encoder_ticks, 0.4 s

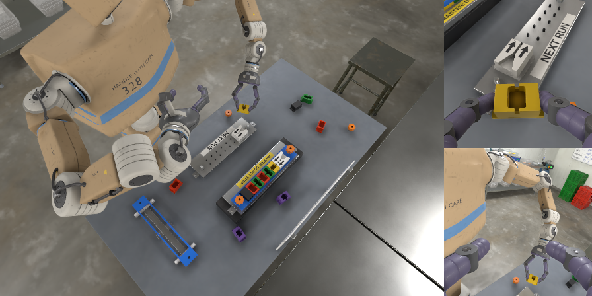R joints 93 33 -48 80 -84 59 127, 337 -87 497, -42 87 -27, 84 48 23, 55, tips 0 -36 146, 0 35 147. L joints 74 67 -110 106 -19 17 142, 367 234 81, 21 -73 -65, -96 -28 0, 34, tips 0 25 145, 0 -26 146. Torso joints 584. Base. Camera 646 -454 1062, -23 42 -88, 87 49 0
3102,2424,1499,2962,1094,2716,3494,55,0,-36,146,0,35,147,2887,2813,797,3249,1837,2242,3659,34,0,25,145,0,-26,146,584,0,0,2048

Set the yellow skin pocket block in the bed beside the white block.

3102,2424,1501,2963,1094,2716,3495,55,0,-37,146,0,36,147,2926,2618,803,3123,1754,2340,3613,20,0,-6,131,0,20,120,584,0,0,2048
